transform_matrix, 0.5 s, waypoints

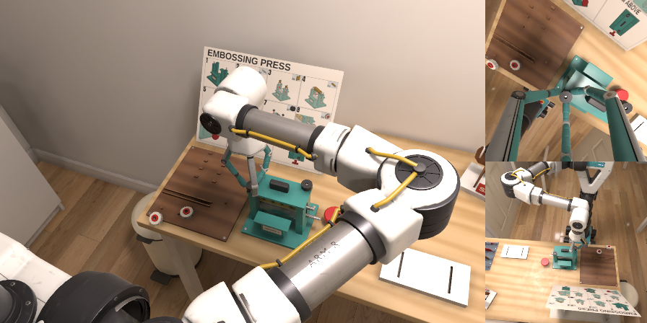R 499 -45 148, 0 1 -100, 14 -99 -1, 24, tips 0 -19 199, 16 8 198, -16 9 199. Base. Camera -16 -380 936, 55 37 -75, 47 -88 -9
matrix: 0.990 0.143 -0.003 0.499 0.143 -0.990 0.005 -0.045 -0.002 -0.006 -1.000 0.148; gripper: 0.024; thumb: 0.000 -0.019 0.199; index: 0.016 0.008 0.198; middle: -0.016 0.009 0.199
base: 0.000 0.000 0.000

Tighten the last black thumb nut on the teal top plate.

matrix: 0.992 0.124 -0.002 0.499 0.124 -0.992 0.005 -0.045 -0.002 -0.006 -1.000 0.148; gripper: 0.040; thumb: 0.000 -0.027 0.199; index: 0.023 0.013 0.199; middle: -0.024 0.014 0.199
